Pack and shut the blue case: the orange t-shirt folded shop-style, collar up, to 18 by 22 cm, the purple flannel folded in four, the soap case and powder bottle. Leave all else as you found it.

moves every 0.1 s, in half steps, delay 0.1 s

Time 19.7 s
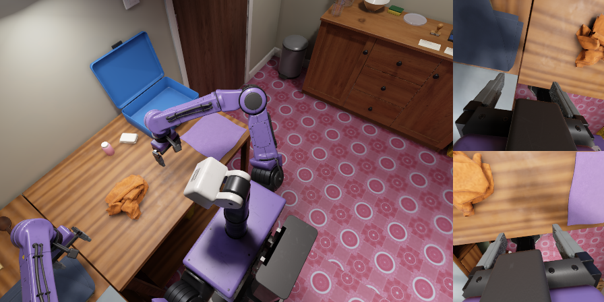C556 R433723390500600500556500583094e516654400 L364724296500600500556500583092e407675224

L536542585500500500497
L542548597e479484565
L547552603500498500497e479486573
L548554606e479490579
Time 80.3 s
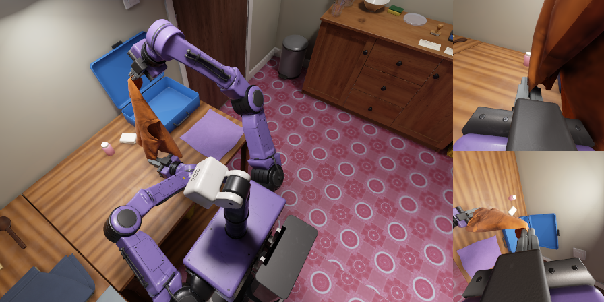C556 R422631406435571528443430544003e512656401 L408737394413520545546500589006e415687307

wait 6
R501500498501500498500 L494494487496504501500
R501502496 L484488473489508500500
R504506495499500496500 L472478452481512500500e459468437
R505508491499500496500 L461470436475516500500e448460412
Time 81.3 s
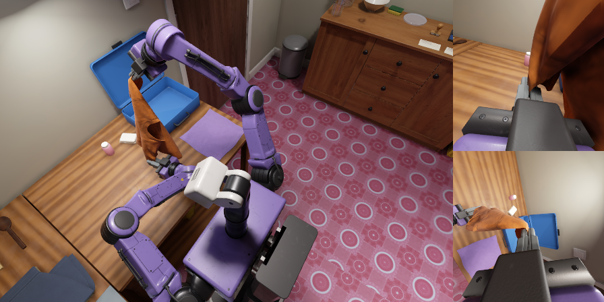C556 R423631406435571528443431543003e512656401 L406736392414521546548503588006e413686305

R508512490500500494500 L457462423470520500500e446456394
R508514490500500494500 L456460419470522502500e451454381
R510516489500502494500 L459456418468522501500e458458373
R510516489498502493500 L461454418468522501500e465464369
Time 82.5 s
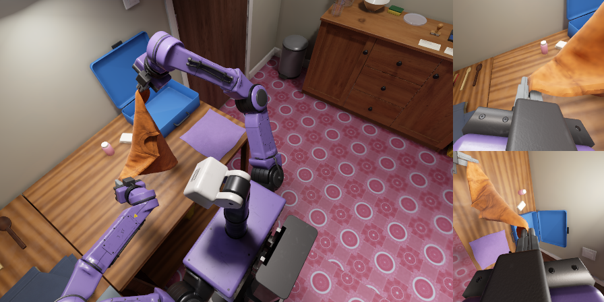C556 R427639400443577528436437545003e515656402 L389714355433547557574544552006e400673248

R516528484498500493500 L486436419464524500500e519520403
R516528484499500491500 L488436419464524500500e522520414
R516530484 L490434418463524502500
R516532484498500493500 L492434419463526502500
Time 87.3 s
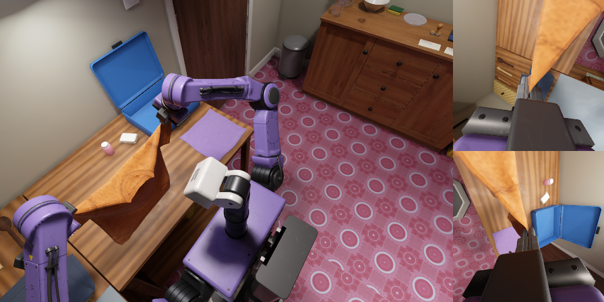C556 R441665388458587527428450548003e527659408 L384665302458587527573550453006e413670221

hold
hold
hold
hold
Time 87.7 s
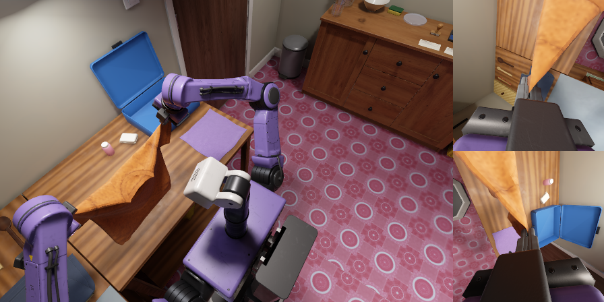C556 R441665388458587527428450548003e527659408 L384665302458587527573550453006e413670221

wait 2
R513500492499500497500 L513500492499500497500
R529502483496500494500 L528502480496500494500
R553504470493500489500 L550504467493500489500
R570508459490500486500 L567508454491500484500e522500474
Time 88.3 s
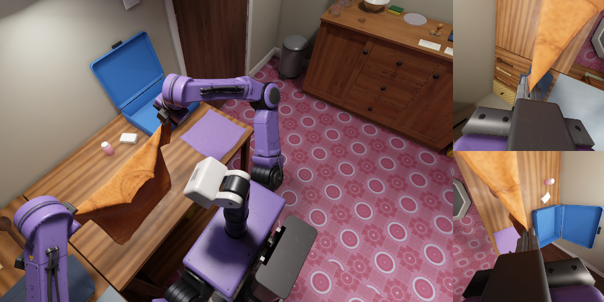C556 R442665387459587527427451548003e528659408 L386665301459587527573549452006e414670221

R582512453490500481500 L578512447490500481500e523502472
R586518449488500479500 L581516444488500481500e524504468
R586526449487500476500e538496494 L579524443485500478500e526504469
R583534451483500475500e529504502 L579530445483500475500e521508471
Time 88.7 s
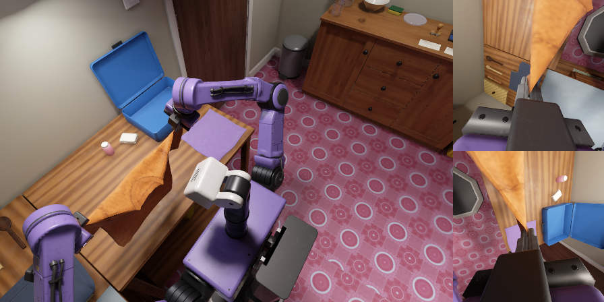C556 R453667380466592522423460550003e534657406 L397667293466591523577540450006e417670216

R577546455482500473500e523510508 L572544451480500472500e510514476
R566558462481500470500e519514511 L563556459481500470500e500522481
R551572469482500473500e513518517 L549572468482500473500e491532482
R535584478485500476500e506526525 L536584477485500478500e481544483
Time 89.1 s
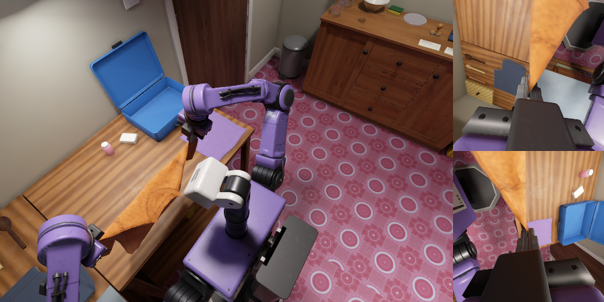C556 R466673373479597514419475553003e539658407 L408673285479597514581525447006e419672212

R525592483488500481500 L525592483487500483500
R519594490491500484500 L519594488490500486500
R516596491492500487500 L514596490492500487500
R513596492492500487500 L513596492492500487500
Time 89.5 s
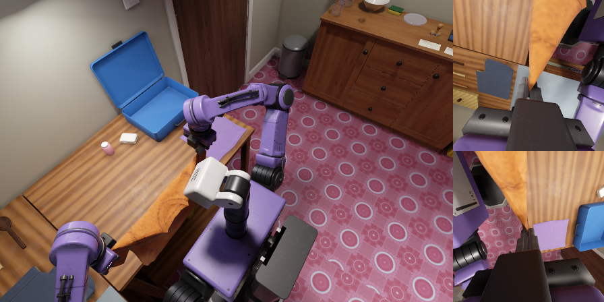C556 R470686369490599507417488554003e540663411 L413687282489599506583512446006e416680209

R511596493492500487500 L511596493492500487500
R508594496492500487500e487538531 L508594496492500487500
R497592503493500489500 L497592503493500489500
R483586511 L483586511496500492500
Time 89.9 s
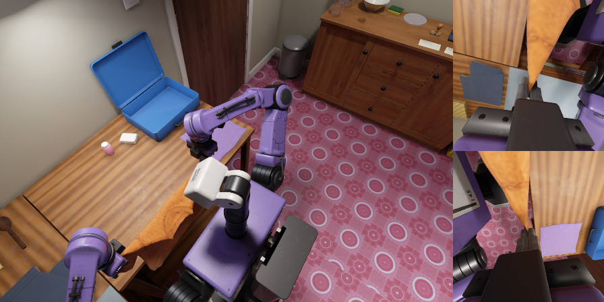C556 R472702368497600503416496555003e539668415 L415702280496600502584504445006e413688207

R464576523497500497500 L464576523
R450566533 L448566533
R439556540 L437556540500500500500
R432548544 L432548544
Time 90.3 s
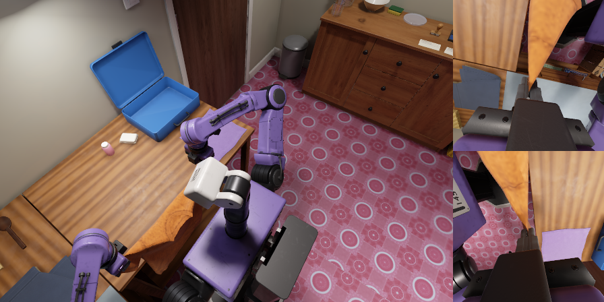C556 R468714371500600500416500555003e535673420 L411714283500600500584500446006e411694207

R427544546 L427544546
R426542548 L426540548
R426542548 L424542548
R428544549 L427542546
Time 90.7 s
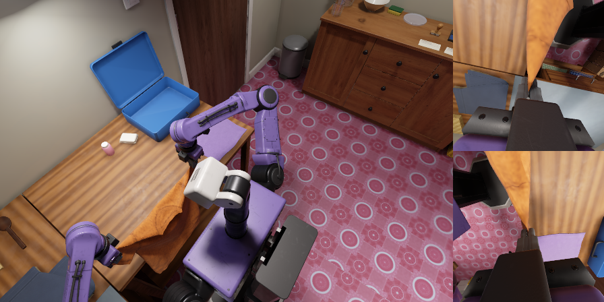C556 R457722378501600500416501555003e528676421 L400722290500600499584499445006e407693211

R428544547 L427544546
R428544547 L427544546
R427544546 L427544546e470506544
R427546546 L427544546
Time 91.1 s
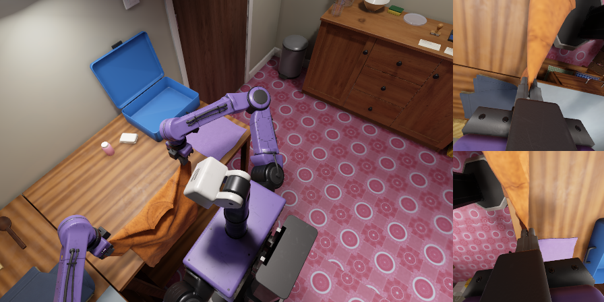C556 R446729385501600500416501555003e521679422 L389729298501600499584499445006e403692217

R426544548e448530503 L427542546
R426542548e447530500 L426542548
R426540548e448530499 L426540548
R428540547e447528494 L427538546
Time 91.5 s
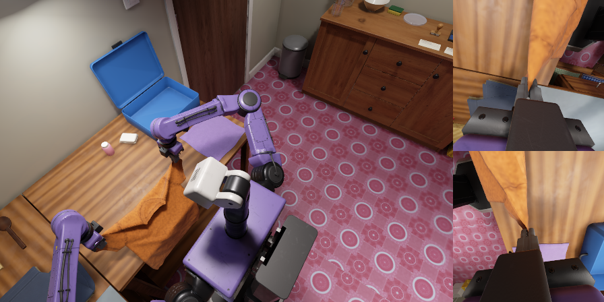C556 R435736393501600500416501555003e513683423 L377736305501600499584499445006e398693225

R437534541 L435532541
R448526533 L448524533
R467514520 L467514522
hold
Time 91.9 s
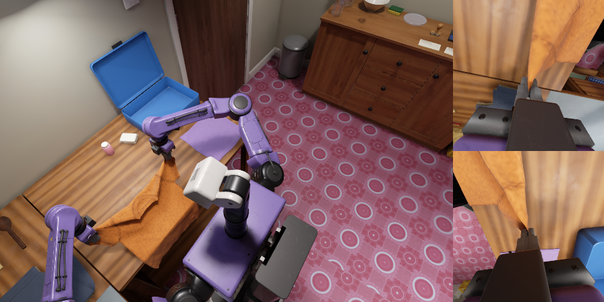C556 R425742399501600500416501555003e505687422 L367742311500600500584499445006e395694233

hold
hold
hold
R499500502
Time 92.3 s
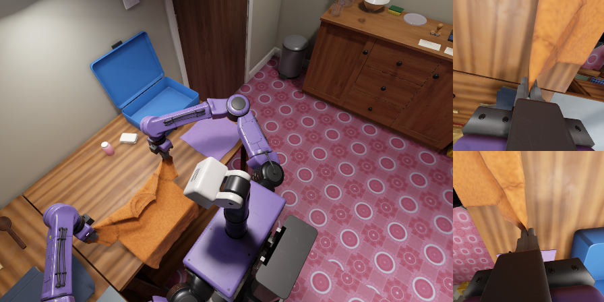C556 R423742401500600500416500555003e504687421 L365742313500600500584500445006e394694234

hold
hold
hold
B505500500
B518500500
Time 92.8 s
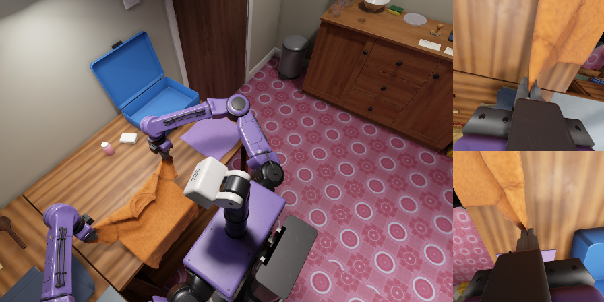C556 R423742401500600500416500555003e504687421 L365742313500600500584500445006e394694234

B531500500
B536500500
B528500500
hold
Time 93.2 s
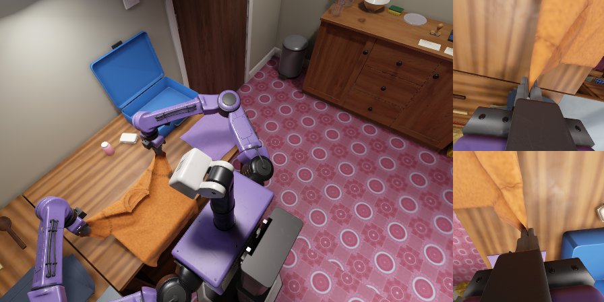C556 R412743408500600500416500555003e496687427 L354743320500600500584500445006e385694240

hold
hold
hold
hold
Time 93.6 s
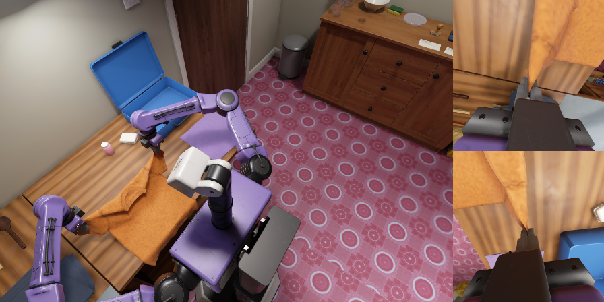C556 R412742408500600500416499555003e493687429 L355742320499600500584501445006e383694242

hold
hold
hold
hold
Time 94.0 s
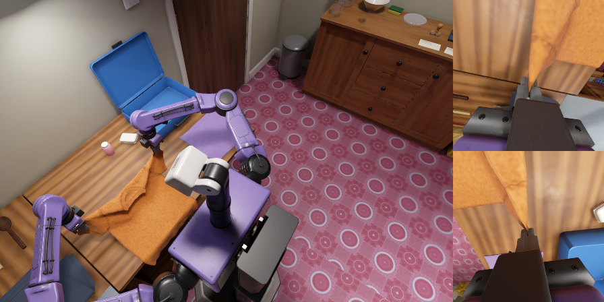C556 R411742409500600500416500555003e493687429 L354742321500600500584500445006e383694242

hold
hold
R500500500 L500500500
R492506504 L494508504
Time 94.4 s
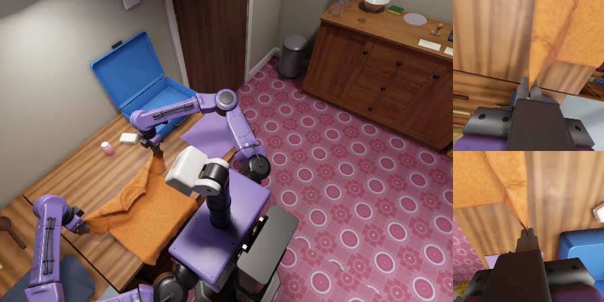C556 R411743409500600500416500555003e493687429 L354742321500600500584500445006e383694242

R483518511 L483518511
R468532518 L468532518
R457544525 L457544525
R449550531 L451550532
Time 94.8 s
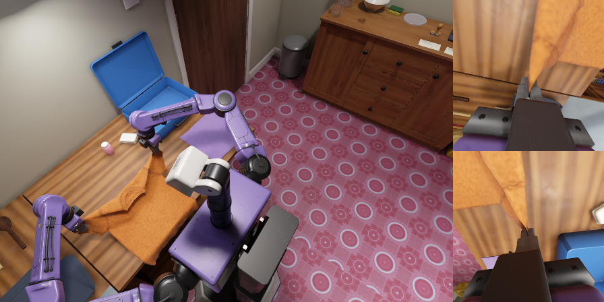C556 R409745410500600500416500555003e491688429 L351745322500600500584500445006e382695244

R446554532 L448554533
R446554534 L446554534
R446554534e453540483 L446554534
R445552536e452544481 L446554534
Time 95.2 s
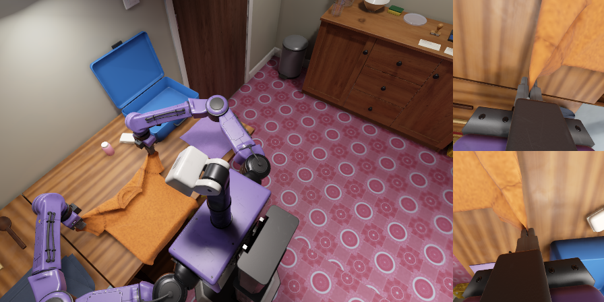C556 R400754415501600500416501555003e484693427 L343754327500600500584499445006e380698251

R445552536 L445552536
R445552536 L445552536
R446552534 L445550536e492534565
R451544530 L451544530
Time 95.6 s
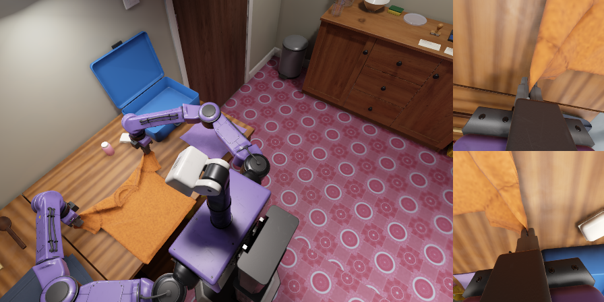C556 R392762421501600500416501555003e476699423 L334762333500600500584500445006e378701260

R462534525 L462534525
R476520515 L476522515
R487510506
L495504502500500500500
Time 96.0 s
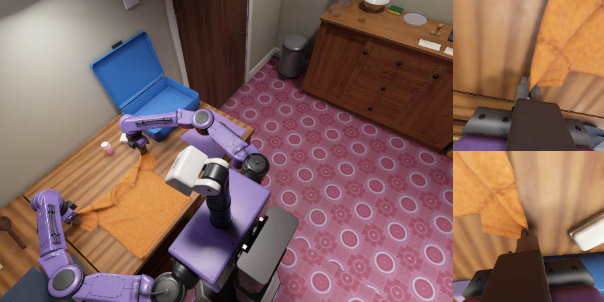C556 R386767425501600500416501555003e470704419 L329767337500600500584500445006e377706269

hold
L500500500
hold
hold
hold
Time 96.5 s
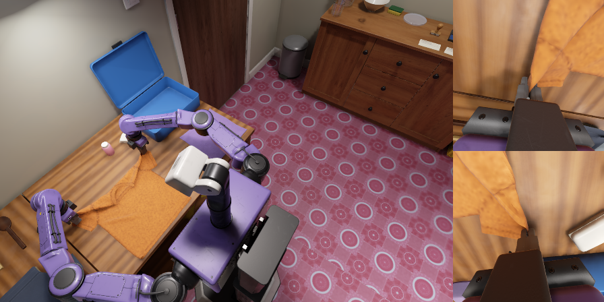C556 R386768425500600500416500555003e469704418 L328768337500600500584500445006e378706270

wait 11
R497504503 L497502503
R492506504 L494506506
R487510506 L490510509
R485510505500500500512 L490510509500500500510
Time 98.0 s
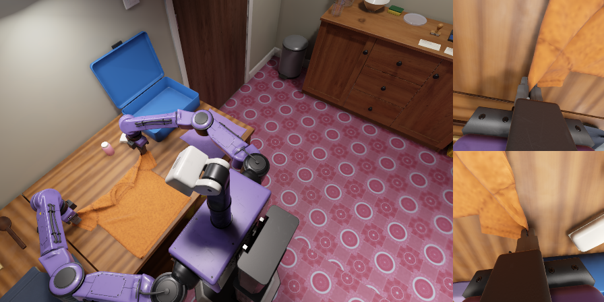C556 R385768425500600500416500555003e469705418 L328768337500600500584500445006e378706270

R490508505 L493508508500500500508
hold
hold
hold
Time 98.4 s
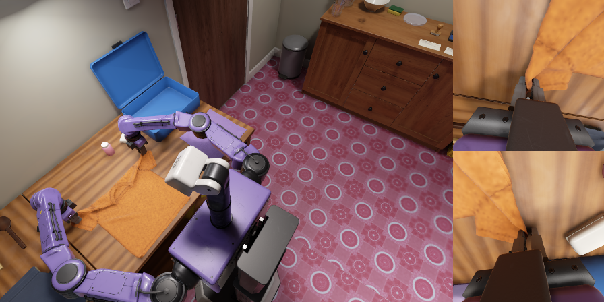C556 R384769426500600500416500555015e466706416 L327769339500600500584500445014e378707273

hold
R500500500500500500514 L500500500500500500514
hold
hold
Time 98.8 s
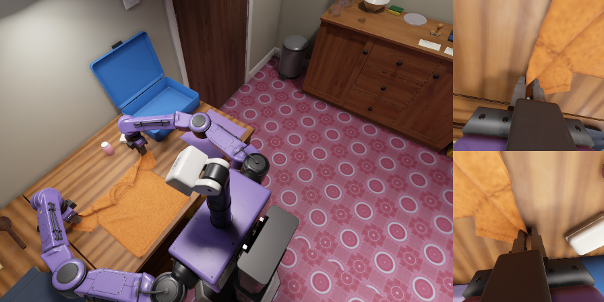C556 R384769426500600500416500555017e466706416 L327769339500600500584500445028e378707273

hold
R500500500500500500504 L500500500500500500504
hold
hold
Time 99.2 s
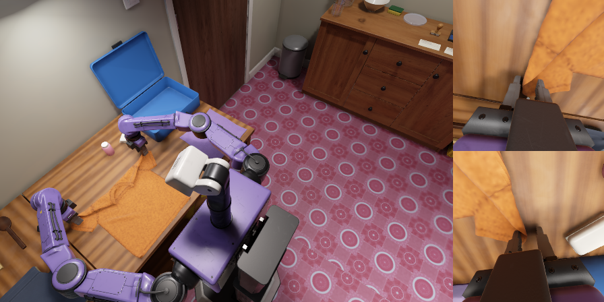C556 R384769426500600500416500555033e466706416 L326769339500600500584500445032e378707273

hold
R500486500 L502484501
R501468498 L502468501
R501444496 L503444499502502501500
R503426491499500502503e507472505 L509428499502502501503
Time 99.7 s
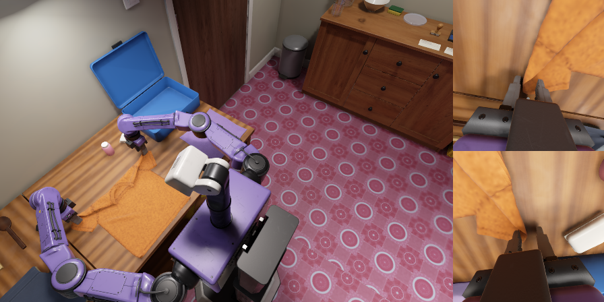C556 R383767426500600500416500555033e466705416 L327767339500600500584500445032e378706273

R502428469497500503500 L524428504505502498500
R500440445492500506505 L542440515508500494500
R497458425489500507500 L556458522511500493500e498486474
R493472411489500507500 L562472528511500493500
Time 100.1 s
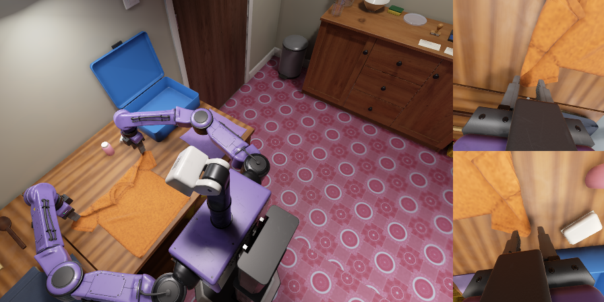C556 R384757421498600498416500555038e468701416 L330756340501600503583500445035e378702270

R491484404489500507500 L568484530511500493500
R492494402489500507500 L571494533512500491503
R492502402487500508500 L575502535512500491500
R494510407487500508500e497506501 L572508536512500491500
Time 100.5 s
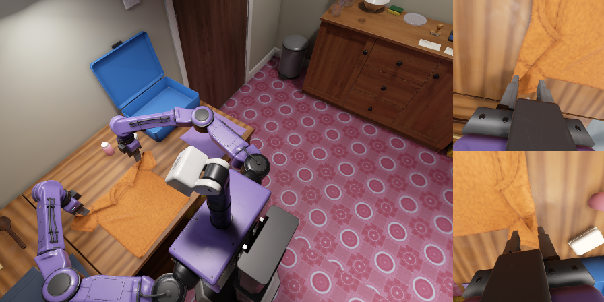C556 R382754406494600492416499555038e469698417 L341754345505599509583501445038e378700266

R494512420487500506500e496508499 L563512531509500493500
R497514435e496512499 L550514526508500494500
R497510459 L533510516
R498506476497500501500
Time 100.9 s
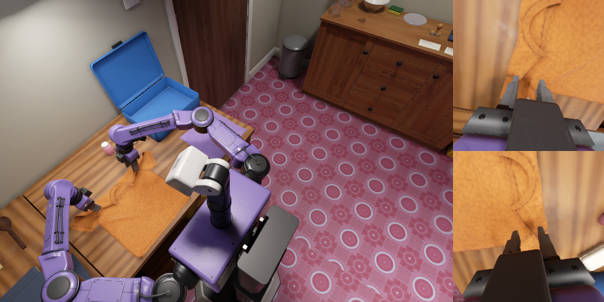C556 R381756394491599487416500555038e469698416 L351756349508599514584501445038e378700264

R499502491
hold
hold
hold
R500500500502494501500 L499502502497508501500
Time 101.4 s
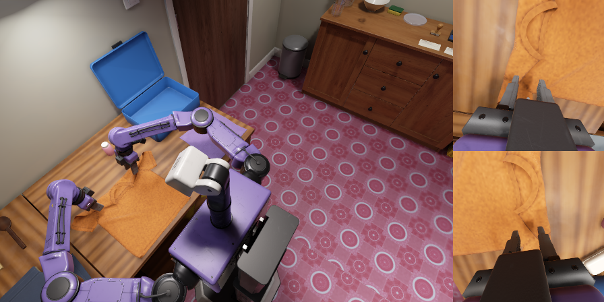C556 R381756392491599486417500555038e468699416 L352756350509599515584501445038e378701264

R499502502504486499500 L499504504497514503500
R499506502507476498500 L497508508494526506500
R499512504510468495500 L497512509493534508500e498510529
R499516504512462496500 L496516511490540509500e500514532
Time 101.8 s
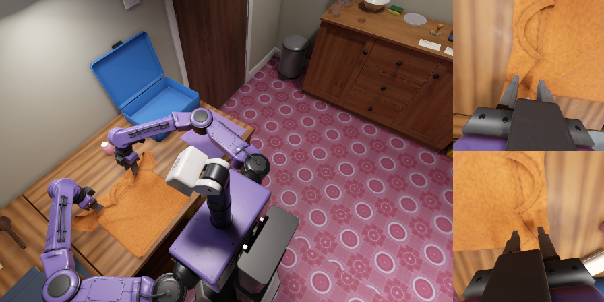C556 R381757392492599487412499548038e468699416 L352757351508599512579501438038e378701265

R499520504515460495500 L496520511490542509500
R499524502514458496500 L495524509490544511500
R499526502514458496500 L495528507490544511500
R499530502514460496500 L497532503490542511500
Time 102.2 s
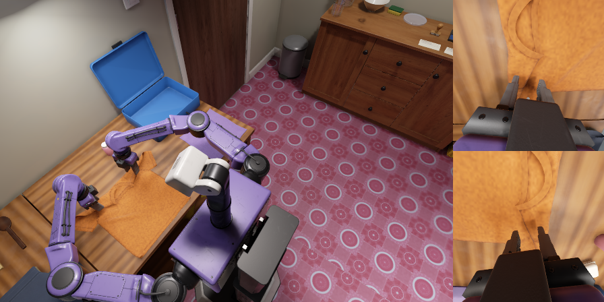C556 R381760393497600493404499528038e465701413 L351760352505600505562501422038e378703270

R501532503512464496500 L497532501492538510500
R501538503510474497500 L498538499494526506500
R500542500e496528499 L500542500
R500538500e496526499 L500538500e497522501
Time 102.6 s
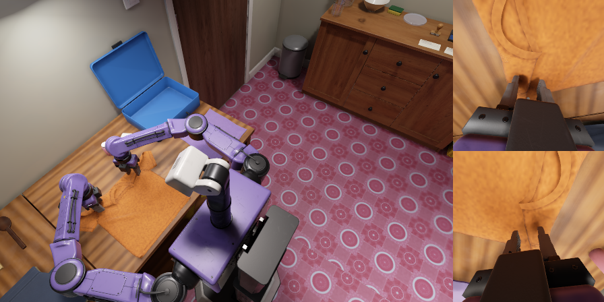C556 R381765393500600499400500510038e463703411 L351765352501600500546500411038e378705273

R500532500 L500530500
R500520500 L500520500
hold
R500504500
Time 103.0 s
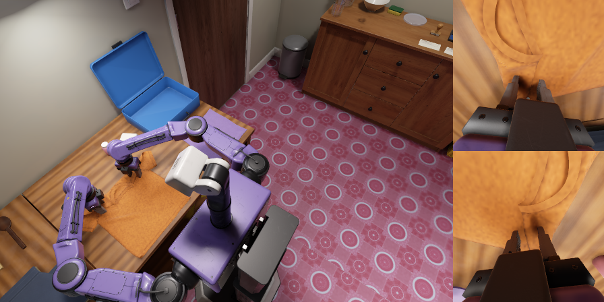C556 R381770393500600500400500508038e462706411 L350770352501600500545499411038e378708274

hold
L500502500500500500497
L500502500500500500509
hold
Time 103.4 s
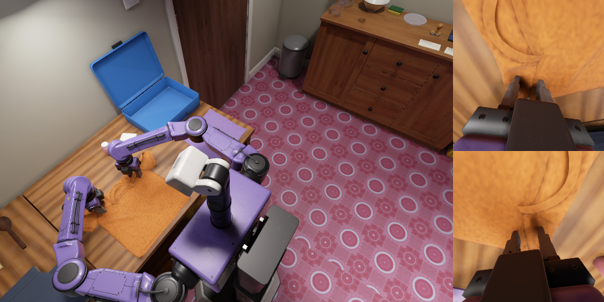C556 R381770393500600500400500508038e462706411 L350770352500600500545500411035e378708274

hold
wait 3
R500500500500502500491 L500498500500502500490
R502500501500502500481 L500498500502502501490
L500498500501502503490
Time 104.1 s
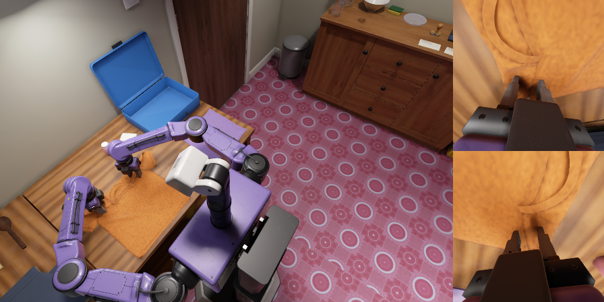C556 R381770393500600500400500509029e462706411 L351770352500600500545500411029e378708274

hold
L500500500500500500497
hold
hold
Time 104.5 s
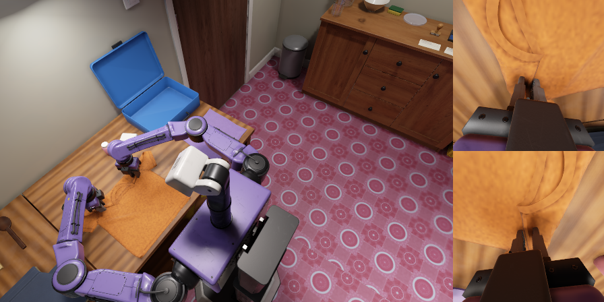C556 R381770393500600500400500509019e462706411 L350770352500600500544501410017e378708273

hold
hold
R500500500501500498491 L500500500500500500492
hold
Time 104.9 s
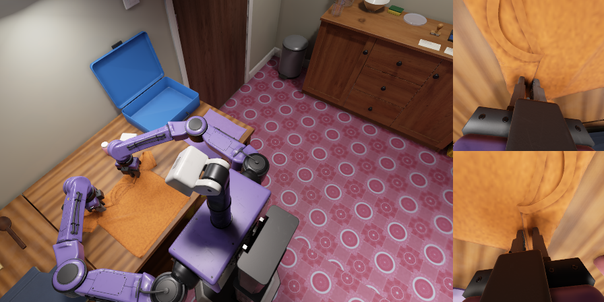C556 R381770393500600500400500509019e463706411 L350770352500600500545500410017e378708273

hold
R500500500500500500500
hold
R500500500500500500495 L500500500500500500495
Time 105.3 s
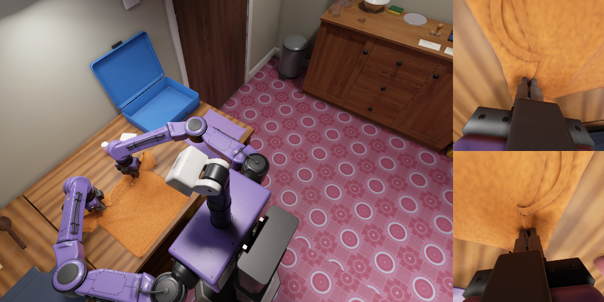C556 R381770393500600500400500509009e462706411 L350770352500600501545500410007e378708273

R500500500500500500495
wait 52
R500498500 L500498500
R497490503 L497490501
R494480504 L494480504
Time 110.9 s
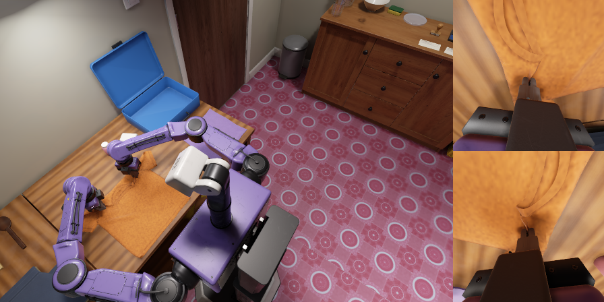C556 R381770393500600500400500509003e462706411 L350770352500600501545500410002e378708273

R488470509 L489470507
R484468509 L486466510
R487474508 L488474509
L492484506
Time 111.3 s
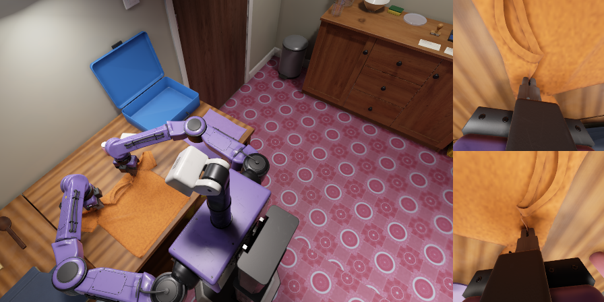C556 R379767394500600500400500509003e461705410 L349767353500600501545500410002e378706275

hold
hold
hold
L500500500
